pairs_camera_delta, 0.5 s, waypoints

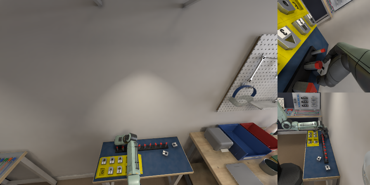R -173 501 918, 2 55 83, -100 -4 5, 32, tips 19 20 149, 19 91 150, 8 53 89, -13 48 79. Base. Head -5 31. Camera 921, 0 -85 -52

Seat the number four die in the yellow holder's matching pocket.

position x=+0 y=+2 z=+1 rotation rx=+0.1 ry=+0.0 rz=+0.0 grip=-24 thumb thumb_x=+2 thumb_y=+31 thumb_z=-7 index index_x=+4 index_y=-32 index_z=-8 middle middle_x=+0 middle_y=+0 middle_z=-4 ring ring_x=+0 ring_y=+0 ring_z=-4 | base forward=+0 left=+0 turn_left=+0.0
